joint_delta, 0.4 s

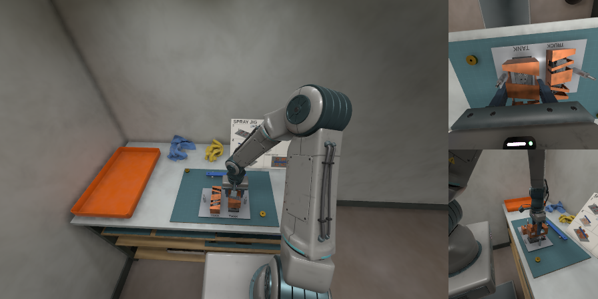R joints 10 35 32 128 -42 28 -123, 430 118 899, 0 0 -100, 1 100 0, 58. Torso joints 577. Base. Camera 6 153 1593, 73 2 -69, 3 -100 0

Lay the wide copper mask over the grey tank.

R492504492500494494509490 B500500500
